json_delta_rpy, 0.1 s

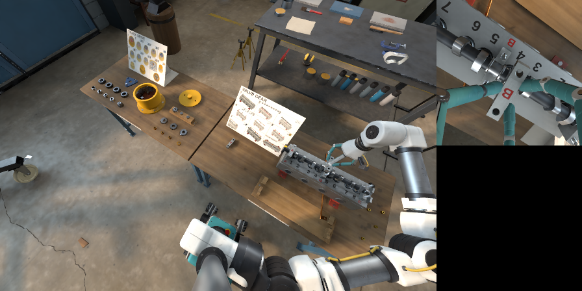R 596 -336 244, 0 1 -100, 4 100 1, 25, tips 0 -16 201, 17 10 199, -17 10 199. Base. Camera 96 19 1009, 39 21 -90, 46 -89 -1

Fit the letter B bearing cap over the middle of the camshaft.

{"arm": {"position": {"x": -0.4, "y": -2.1, "z": -2.1}, "grip": 0.06}}
